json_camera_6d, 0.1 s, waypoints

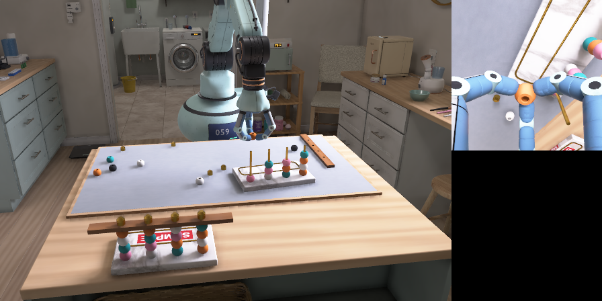R 78 -32 1124, 1 93 38, 17 37 -91, 18, tips 0 -19 132, 14 8 132, -14 8 132. Base. Camera 516, -1 -92 -38
{"arm": {"position": [0.078, -0.032, 1.124], "rotation": [0.986, -0.075, 0.150, 0.167, 0.368, -0.915], "gripper": 0.018, "thumb": [0.000, -0.019, 0.132], "index": [0.014, 0.008, 0.132], "middle": [-0.014, 0.008, 0.132]}, "base": [0.000, 0.000, 0.000]}

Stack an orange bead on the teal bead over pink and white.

{"arm": {"position": [0.107, -0.028, 1.063], "rotation": [0.988, -0.073, 0.134, 0.152, 0.364, -0.919], "gripper": 0.004, "thumb": [0.000, -0.016, 0.131], "index": [0.011, 0.005, 0.130], "middle": [-0.012, 0.007, 0.130]}, "base": [0.000, 0.000, 0.000]}
